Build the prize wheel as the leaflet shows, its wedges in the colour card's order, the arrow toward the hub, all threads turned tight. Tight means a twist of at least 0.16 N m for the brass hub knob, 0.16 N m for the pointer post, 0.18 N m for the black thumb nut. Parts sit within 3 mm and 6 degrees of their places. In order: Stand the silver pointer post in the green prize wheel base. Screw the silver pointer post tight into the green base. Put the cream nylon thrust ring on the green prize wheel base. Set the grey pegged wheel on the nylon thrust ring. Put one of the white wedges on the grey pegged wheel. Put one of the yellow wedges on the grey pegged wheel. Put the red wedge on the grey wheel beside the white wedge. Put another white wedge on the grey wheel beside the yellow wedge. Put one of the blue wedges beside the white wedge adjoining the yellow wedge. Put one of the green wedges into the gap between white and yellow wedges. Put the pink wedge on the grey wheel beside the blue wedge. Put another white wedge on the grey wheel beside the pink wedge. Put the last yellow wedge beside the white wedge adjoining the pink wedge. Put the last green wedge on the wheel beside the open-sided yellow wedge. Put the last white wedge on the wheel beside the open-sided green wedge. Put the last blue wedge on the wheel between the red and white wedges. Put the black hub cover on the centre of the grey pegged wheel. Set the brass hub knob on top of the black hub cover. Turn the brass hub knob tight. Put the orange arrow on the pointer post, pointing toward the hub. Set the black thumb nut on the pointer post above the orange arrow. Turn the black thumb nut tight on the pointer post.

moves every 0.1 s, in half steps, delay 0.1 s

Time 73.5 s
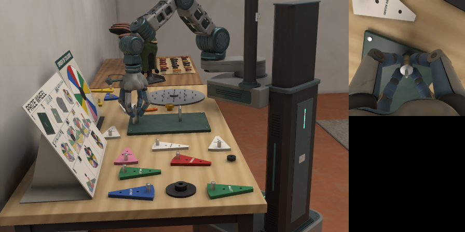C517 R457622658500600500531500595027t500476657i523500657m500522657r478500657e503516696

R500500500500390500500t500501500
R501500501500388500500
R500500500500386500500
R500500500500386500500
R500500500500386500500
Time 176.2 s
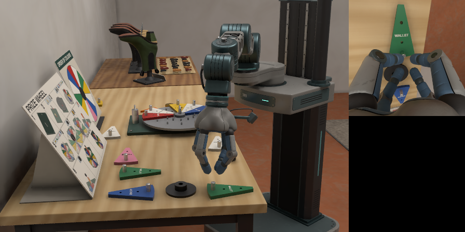C517 R521618514492597477434478429025t500478657i522500657m500522657r478500657e547545597

R500534500e497520503
R501544501
R500542500
R500532500
R500520500
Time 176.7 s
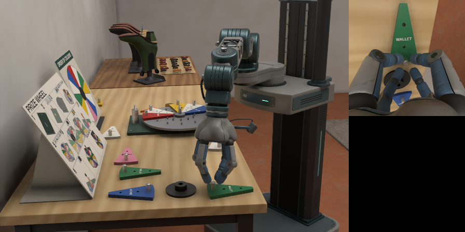C517 R521626514492597477433478429025t500478657i522500657m500522657r478500657e546549597

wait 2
R500500500
hold
Rt500505500i496500500m500495500r505500500
hold
Rt500505500m500495500r505500500
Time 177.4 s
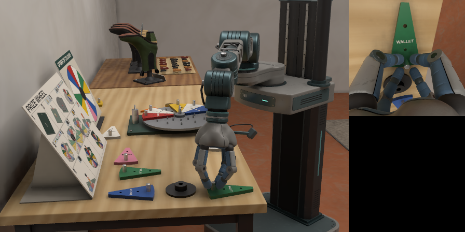C517 R522628513492597477433478429021t500480657i521500657m500520657r480500657e546551596

Rt500505500i496500500m500495500r505500500
Rt500505500i496500500m500495500r505500500
Rt500505500i496500500m500495500r505500500
Rt500501500i496500500m500499500r505500500
Rt500500499i496500500m500500499r500500499
Rt500505498i496500498m500493497r505500497
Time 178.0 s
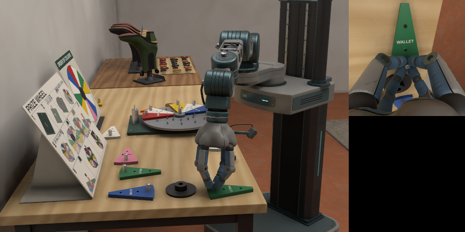C517 R522628513492597477433477429010t500486658i515500657m500515658r486500658e546551596

Rt500510495i489500493m500485492r513500492
Rt500514493i483500490m500479489r520500489
Rt500511495i487500493m500483492r516500492
R500498500t500510495m500484492r515500492
R500482500
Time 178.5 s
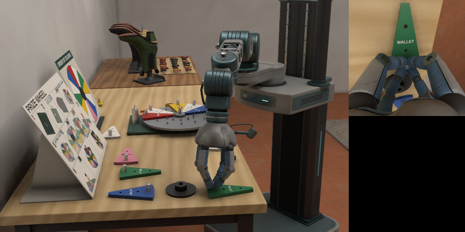C517 R521628513492597477433478429007t500488657i514500657m500514658r488500657e546551596

R500460503500502500500m500484491
R497436511500508500500
R492420524500512500500
R487420545500514500500t500511494i486500492m500483491r516500491
R481430567500516500500t500512493i484500491m500481489r518500490
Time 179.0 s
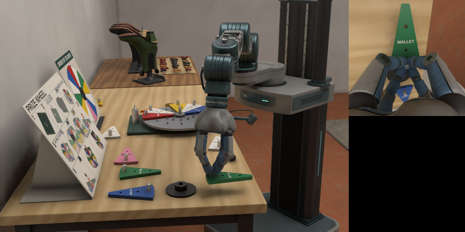C517 R521616516490597478430477432007t500487657i514500657m500513658r487500657e546543599

R473446591501518499500t500514493i482500490m500479488r520500489e478430584
R469460607501518499500t500514492i481500489m500478487r521500488e474434595
R465478618501518499500e476438600
R465488621501518499500
R467496622501520499500
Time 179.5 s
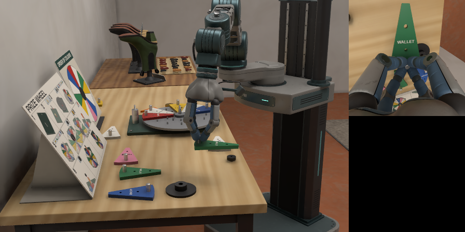C517 R514603540487597479420477444007t500488657i513500657m500513658r488500657e541524621

R465498621501520499500
R465500621501518499500
R465500621501518499500
R465500621501520499500
R465500621501520499500
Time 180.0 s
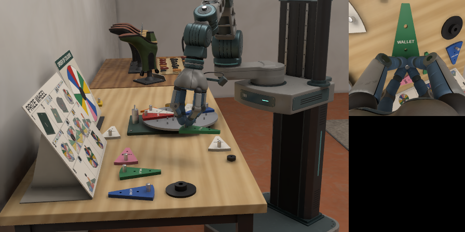C517 R505603572484597481412477459007t500488657i513500657m500513658r488500657e538511647

R465500621501518499500
R465500621501518499500
R465500621501520499500e500484582
R465500621503520500500e506484582
R465498621501520501500e509486579
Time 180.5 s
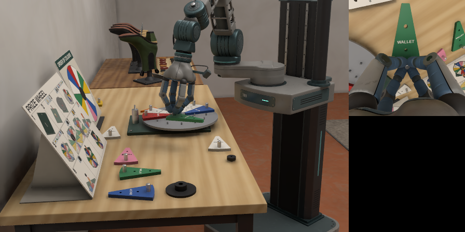C517 R496603605481597485406478475007t500488657i513500657m500513658r488500657e538504670

R467500619500518500500
R465500621501518499500
R465500621501520499500
R468500621501520499500
R471500621500520500500
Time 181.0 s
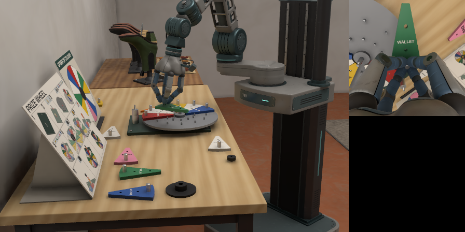C517 R487603637479597488403478492007t500488657i513500657m500513658r488500657e541500690

R475500622500520500500
R482500624501518499500
R492500623503518500500
R504504618501518501500
R511522599500518500500
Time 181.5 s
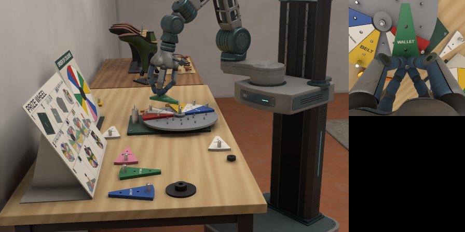C517 R481603670477597492403478509007t500488657i513500657m500513658r488500657e546498706

R510538575501514499500
R506544544501510499500
R505538520500508500500
R501528507500506500500
R500518503
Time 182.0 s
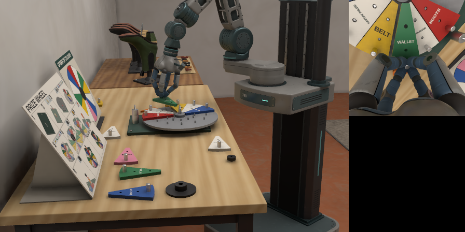C517 R484612688477597495405478521007t500488657i513500657m500513658r488500657e547499711

hold
hold
hold
hold
R499504499500500497500
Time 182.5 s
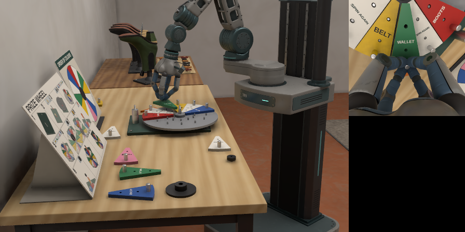C517 R484614688477597496405478522007t500488657i513500657m500513658r488500657e545499711

R499506499503500494500
R497506497502500493500
R499506496502500493500
R499504499
hold
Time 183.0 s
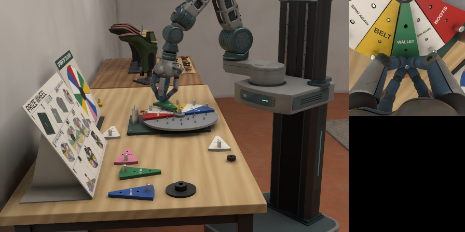C517 R483616688481598497404482522007t500488657i513500657m500513658r488500657e542500709

hold
hold
R501502499
R503504500
R501504501
R500506500
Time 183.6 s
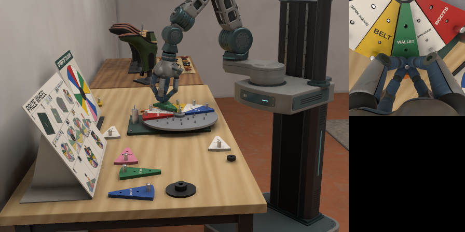C517 R483616687481598497404482521007t500488657i513500657m500513658r488500657e542500709

R500508500
R500510500
R500508500
R500508500
R500508500
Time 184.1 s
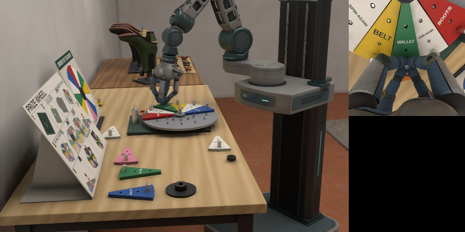C517 R483618688481598497404483521007t500488657i513500657m500513658r488500657e540501708

R500508500
R500506500t500513493m499478487r521500487
R500504500m499478487
Rm499478487
Rm499478487
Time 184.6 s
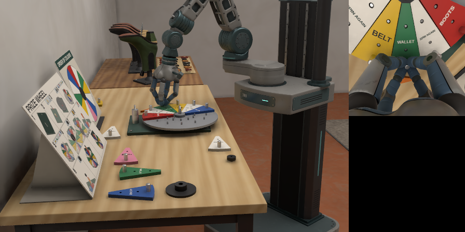C517 R483620688481598497404482522007t500488657i513500657m500513658r488500657e539501708

Rm499478487
Rt500507497i490500495m499489494r511500494
Rt500501500i499500500m500501500r500500501
Rt500498500i502500500m500502500r498500500
Rt500496500i504500500m500504500r496500500
Rt500491499i509500499m500507499r492500499
Rt500491499i509500500m500507499r492500499
Rt500495500i504500501m500505500r494500500
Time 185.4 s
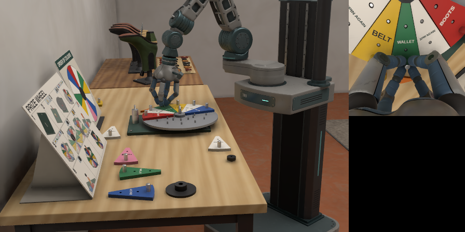C517 R483620688481598497404482521016t500483658i518500657m500518658r483500658e539501707

Rm500502500
R500490500
R500472500
R500452494503492500500
R498434486504478499500
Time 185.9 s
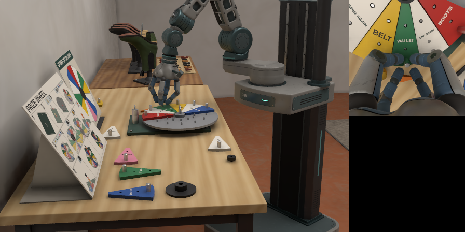C517 R483618688481598497404482521026t500478658i522500658m500522657r478500657e541500708

R493434466507464499500
R488448440507456499500
R483470412508452500500
R478488392508446500500e463514449
R477498382510442499500e454520439
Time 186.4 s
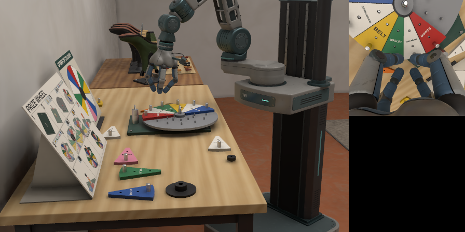C517 R481603675483598497402482489026t500478658i522500658m500522657r478500657e545498706

R475500380508440500500
R475500380508440500500
R475502380508440500500
R474502379507440502500
R474500379507440502500
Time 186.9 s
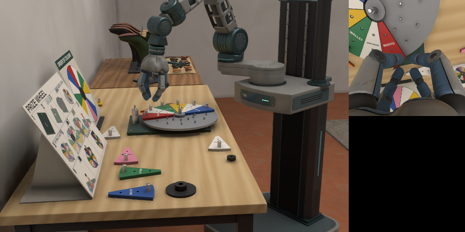C517 R474603644485599497423486438026t500478658i522500658m500522657r478500657e532504687

R472500380507440502500
R474500382507440502500
R474500382506440503500
R474500379506440503500
R474502379506440503500
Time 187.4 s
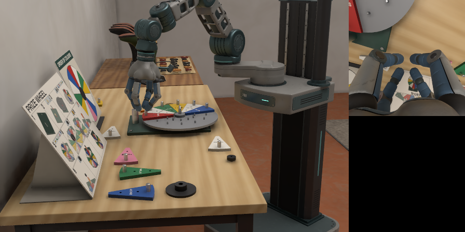C517 R467603612487599496468492406026t500478658i522500658m500522657r478500657e522513664

R472506380506440503500
R472514383506440503500
R474522385506440503500
R478536397503444503500
R483550417503450503500
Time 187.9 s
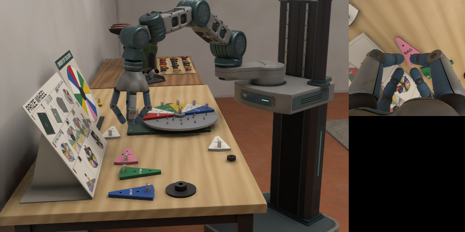C517 R460606580490599495523498403026t500478658i522500658m500522657r478500657e514530637

R486552447503460503500
R491548470501470504500
R495534489500482503500
R496516498499492501500
hold
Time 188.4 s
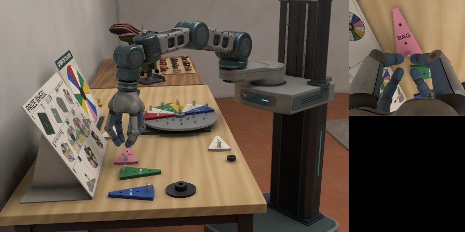C517 R457618567490599494554500416026t500478658i522500658m500522657r478500657e512545624

hold
hold
R501514501
R501532501
R501540501e496520501
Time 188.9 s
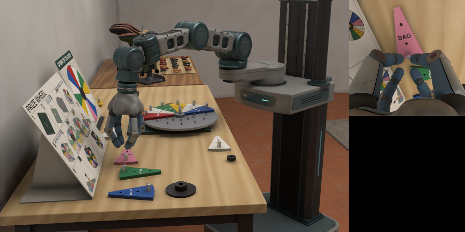C517 R457620567490599494555500416026t500478658i522500658m500522657r478500657e512545624

R501540499e497522500
R501530499e499514499
R500518500e499510501
R500508500
hold
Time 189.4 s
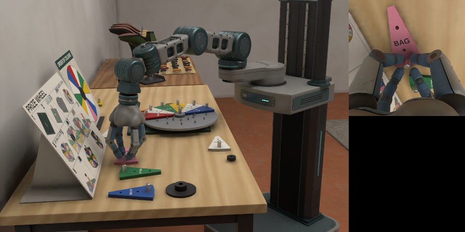C517 R457628567490599494555500416026t500478658i522500658m500522657r478500657e511550624

hold
hold
Rt500505500i494500500m500495500r505500500
hold
Rt500505500i494500500m500495500r505500500
Rt500505500i494500500m500495500r505500500
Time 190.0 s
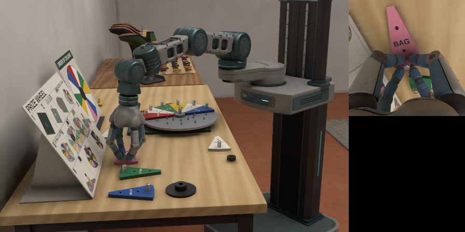C517 R457629567490599494555500416019t500481658i518500658m500519657r481500658e511550624

Rt500505500i494500500m500495500r505500500
Rt500505500i494500500m500495500r505500500
Rt500506500i499500499m500495500r501500500
Rt500505497i491500495m500492496r508500496
Rt500509494i483500490m500485491r517500491
